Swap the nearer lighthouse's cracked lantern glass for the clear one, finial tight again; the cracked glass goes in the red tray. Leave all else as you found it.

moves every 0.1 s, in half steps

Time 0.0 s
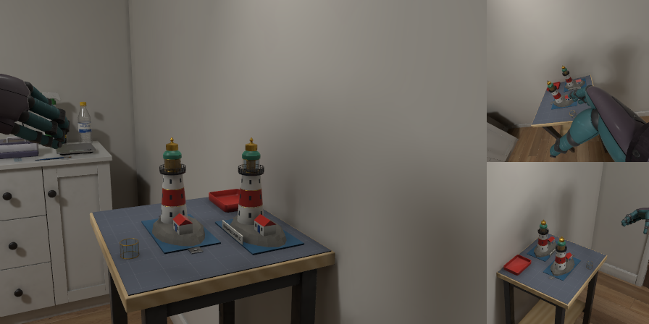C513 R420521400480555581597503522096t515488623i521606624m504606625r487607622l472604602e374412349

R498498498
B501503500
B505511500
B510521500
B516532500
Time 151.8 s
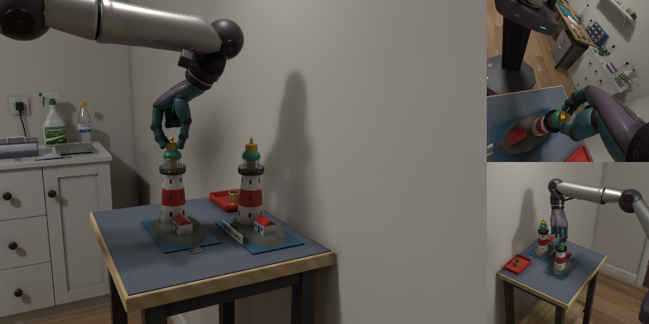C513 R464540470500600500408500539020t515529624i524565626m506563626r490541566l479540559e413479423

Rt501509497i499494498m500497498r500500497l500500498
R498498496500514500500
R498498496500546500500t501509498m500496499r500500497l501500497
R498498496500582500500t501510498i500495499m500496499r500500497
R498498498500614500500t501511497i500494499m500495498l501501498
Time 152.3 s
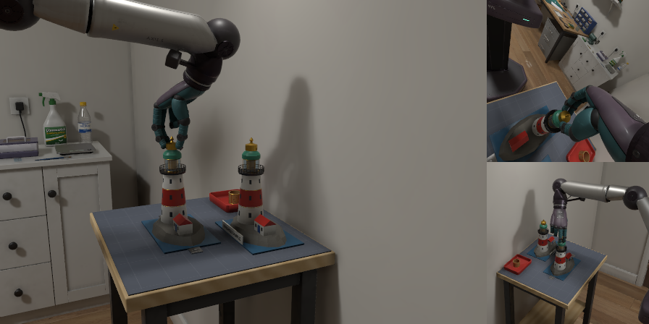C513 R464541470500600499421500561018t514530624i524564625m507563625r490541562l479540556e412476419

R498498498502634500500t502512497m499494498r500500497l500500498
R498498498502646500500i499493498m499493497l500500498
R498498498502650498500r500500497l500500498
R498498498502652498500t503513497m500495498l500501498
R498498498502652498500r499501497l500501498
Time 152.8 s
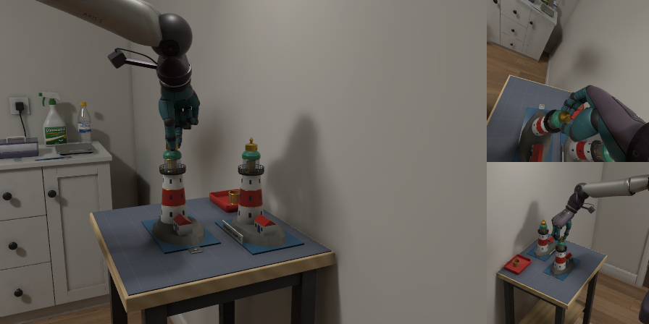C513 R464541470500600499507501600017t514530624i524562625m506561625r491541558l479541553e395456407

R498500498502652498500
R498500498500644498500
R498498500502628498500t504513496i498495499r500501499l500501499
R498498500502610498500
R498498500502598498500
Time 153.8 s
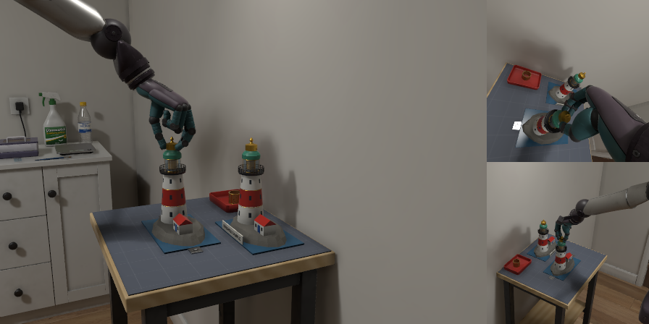C513 R464541469498600501600502497017t515530624i523563625m506561625r490542556l478542551e365442445

R500498500496622496500
R500496500496634496500
R502496500496644496500
R502498500498648498500
R502498500498650498500
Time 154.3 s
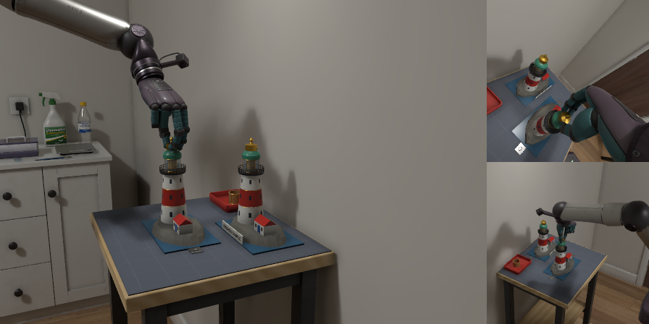C513 R464541470500600501557501418017t514529624i523562625m506561625r490542556l478542551e363457472

R500498500498650500500
R500498500498642500500
R500498500498620500500
R500498500498592502500t503508498i500497499m500497499
R500498498500556502500t501501500i500499500m500499500
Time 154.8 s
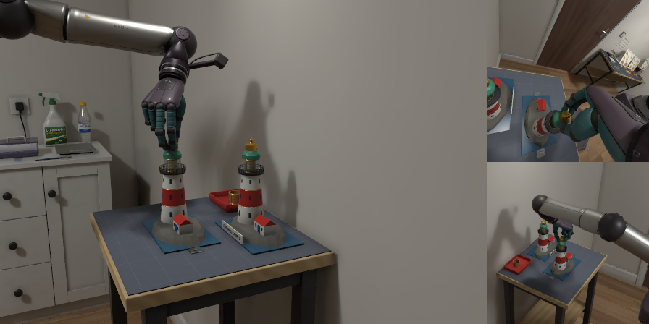C513 R464541470500600500477500403018t513530624i524563625m506563625r490542556l478542551e381476478

R500498498500520502500t500497500i500501500m500501500
R500498498502480500500t500495500i499504500m500503500
R498500498502442500500t501494500i500507500m500506499r500499501l500499501
R498498498502404500500m500507499r500497503l500500503
R498498498500376500500t501498500r500499506l500499504
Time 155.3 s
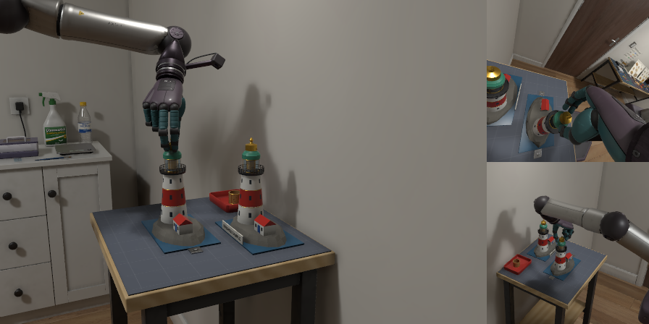C513 R464541470500600501503501400031t514523624i523569626m506569625r490540558l478541553e378473478

R498498498498360498500t501500500m500502500r500499505l501497504
R496498498498352498500l501498505
R496500500500350498500r500500502
R494500500500352498500r500500502
R496500500500358498500r500500502l500500502
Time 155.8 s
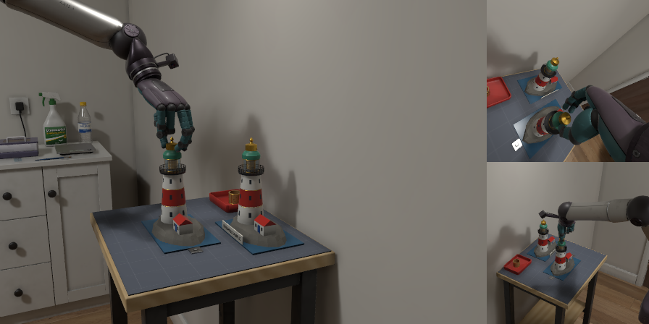C513 R464541470499600500586501448032t514524624i524570626m506570625r490540564l479539558e362453467

R496498500500364498500r500500502
R496496500500380498500r500500502
R498494500502394496500
R498492498502404496500e541474371
R500492498502408496500e545488379
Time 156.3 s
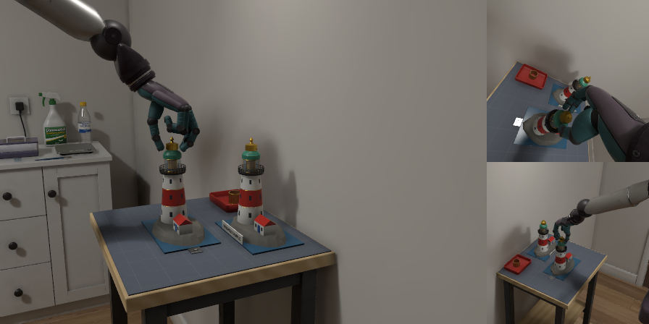C513 R464542470498600499597502524032t515524624i524570626m506570625r490540566l479539560e367441440

R500492496502410498500e550498385
R502494498504410498500e558510385
R502494498504404500500
R500494498504386500500
R502492498504368500500
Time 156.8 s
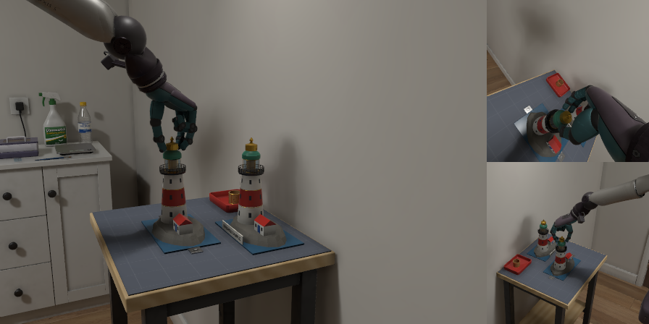C513 R463541470499600498561502579032t515524624i524570626m506570625r490540566l479539560e378443419

R502492498506356500500
R502492498506352500500
R500494496506350500500
R500496494504350502500
R500500494502350502500
